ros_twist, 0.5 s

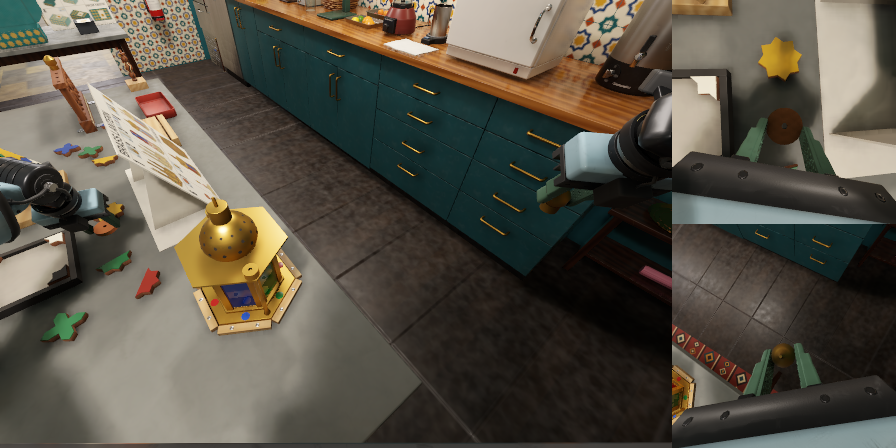R 481 -327 283, 46 -7 -88, -17 -99 -1, 29. L 625 558 63, 36 15 -92, 38 -93 0, 45. Base. Head 0 47. Camera 173 0 555, 68 0 -73, 0 -100 0

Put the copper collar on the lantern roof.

right_twist: {linear: {x: 0.000, y: 0.000, z: 0.000}, angular: {x: 0.00, y: 0.00, z: 0.00}}
right_gripper: {position: 0.000}
left_twist: {linear: {x: -0.146, y: -0.162, z: 0.153}, angular: {x: -0.02, y: 0.01, z: -0.27}}
left_gripper: {position: 0.035}
cmd_vel: {linear: {x: 0.000, y: 0.000}, angular: {z: 0.000}}
head: {pan: 0.00, tilt: 0.00}
